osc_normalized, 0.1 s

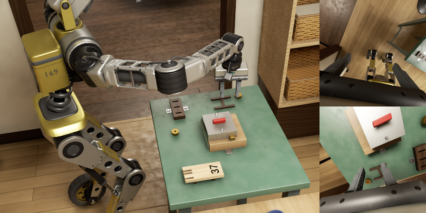R 486 -365 932, -1 0 -100, -89 45 0, 42. L 360 183 1136, 0 0 -100, 0 -100 0, 110. Camera -181 -1343 1873, 29 71 -64, 90 -43 -7

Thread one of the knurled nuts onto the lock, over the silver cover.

[0.073, 0.059, -0.032, 0.000, -0.002, 0.296, 0.23, 0.000, 0.000, 0.000, 0.000, 0.000, 0.000, -1.00]
